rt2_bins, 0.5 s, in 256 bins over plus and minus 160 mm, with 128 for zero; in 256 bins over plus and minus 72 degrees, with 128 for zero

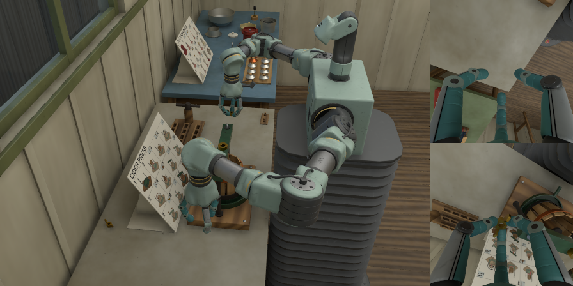R 396 -223 995, 1 0 -100, 9 100 0, 14, tips 0 -16 146, 14 8 146, -11 6 146. L 399 429 1045, 0 0 -100, -57 -82 0, 53, tips 0 35 147, 30 -18 146, -30 -17 147. Base. Camera 222 1232 1926, 13 -79 -60, -99 -15 -2

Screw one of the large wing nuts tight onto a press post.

0 133 186 138 127 129 179 255 128 128 128 128 128 128 128 128 128 128 129 128 128 128 128 159 128 128 128 128 128 128 128 128 128 128 128 128
